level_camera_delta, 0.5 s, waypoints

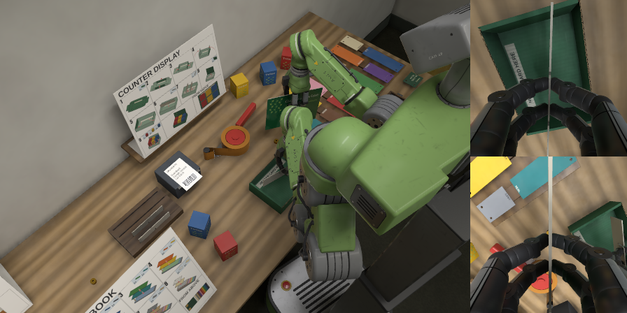R 193 1056 909, 0 100 0, 28 0 -96, 0, tips 18 -4 146, 18 7 145, -18 6 146, -18 -5 146. L 168 1164 716, 0 100 -1, 54 -1 -84, 0, tips 18 7 146, 18 -5 146, -18 -5 146, -18 7 146. Base. Camera 1272, -1 84 55, 100 1 0

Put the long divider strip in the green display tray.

R500500500500500500500t500522487i500469479m500471482r500527484 L498522500503501501500t500480488i499529482m500528482r499471482 B500500500
